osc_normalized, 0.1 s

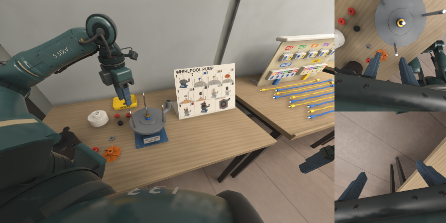R 383 -279 205, 0 0 -100, 0 100 0, 110. L 327 341 269, 1 0 -100, -26 -97 0, 41. Base. Head 29 41. Camera 103 40 508, 66 36 -66, 48 -88 0

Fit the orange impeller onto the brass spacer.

[0.000, 0.000, 0.000, 0.000, 0.000, 0.000, -1.00, -0.137, 0.071, -0.076, 0.000, 0.000, 0.000, 0.26, 0.000, 0.000, 0.000, 0.000, 0.000]
